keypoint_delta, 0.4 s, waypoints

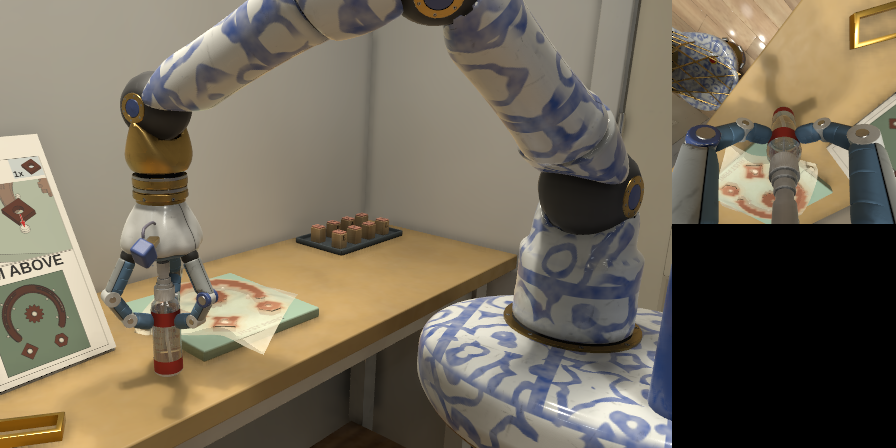R -188 314 694, 0 100 0, -89 0 45, 28, tips 0 -23 132, 20 10 132, -18 11 132. Base. Camera 383, 1 26 97, 100 -3 0

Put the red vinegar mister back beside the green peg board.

R500508499488501507514500494t500504498i493497496m506497497 B500500500
